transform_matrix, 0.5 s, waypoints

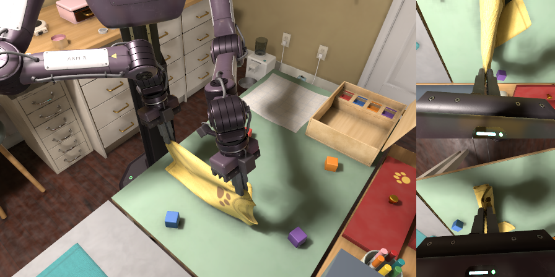R 354 -13 122, 26 11 -96, -40 92 0, 4. L 617 104 165, 26 11 -96, -40 92 0, 4. Base. Camera 978 -103 759, -66 23 -72, 33 94 -1
right matrix: -0.880 -0.399 0.259 0.354 -0.384 0.917 0.108 -0.013 -0.280 -0.004 -0.960 0.122; gripper: 0.004
left matrix: -0.881 -0.398 0.255 0.617 -0.382 0.917 0.112 0.104 -0.279 0.002 -0.960 0.165; gripper: 0.004
base: 0.000 0.000 0.000

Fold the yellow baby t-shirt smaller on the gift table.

right matrix: -0.884 -0.400 0.241 0.353 -0.386 0.916 0.105 -0.013 -0.263 0.000 -0.965 0.118; gripper: 0.006
left matrix: -0.882 -0.406 0.239 0.617 -0.393 0.914 0.102 0.104 -0.260 -0.005 -0.966 0.154; gripper: 0.000
